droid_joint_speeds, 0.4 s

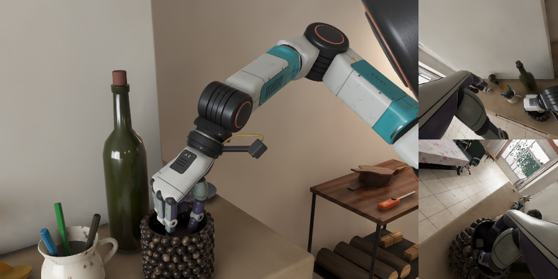R joints -48 144 59 111 105 -42 16, 487 -31 88, 5 -8 -100, 60 80 -3, 14, tips 15 24 122, 15 71 123, 7 33 79, -8 29 71, -17 31 63. L joints 146 15 -83 60 -81 108 -133, 447 40 470, 0 0 -100, -100 0 0, 93, tips 15 10 122, 21 -103 119, 4 -105 123, -13 -106 119, -28 -102 98. Torso joints 492. Camera 328 556 450, 18 -93 -32, -98 -19 0

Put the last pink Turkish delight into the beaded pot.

[0.20, -0.54, 0.01, 0.12, 0.22, -0.22, -0.36, 0.84, 0.000, 0.000, 0.000, 0.000, 0.000, 0.000, -0.001, 0.007, 0.014, -0.002, 0.003, 0.011, -0.001, 0.004, 0.007, 0.00, 0.00, 0.00, -0.01, 0.00, 0.00, 0.00, 0.00, 0.000, 0.000, 0.000, 0.000, 0.000, 0.000, 0.000, 0.000, 0.000, 0.000, 0.000, 0.000, 0.000, 0.000, 0.000, 0.000]
